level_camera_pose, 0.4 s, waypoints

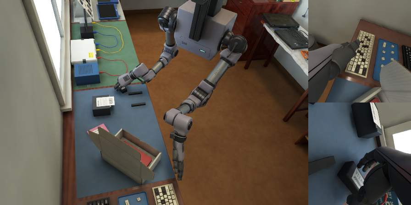R -147 1202 1200, -32 86 40, -78 0 -63, 67, tips 15 6 124, 24 88 125, 5 88 125, -11 40 66, -27 37 59. L 124 1030 523, -68 71 -18, -62 -42 67, 29, tips 55 -104 74, 30 -143 97, 5 -153 102, -20 -145 97, -44 -120 88. Base. Camera 1989, 5 75 66, 100 -7 0
R463800550468586540422500437067t500500500i500500500m500500500r500500500l500500500 L531758381432571482438458567029t500500500i500500500m500500500r500500500l500500500 B500500500

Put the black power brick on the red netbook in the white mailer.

R463802550468586540422500437059t500506500i500495500m500495500 L531757381i500501501m500500499l500498497
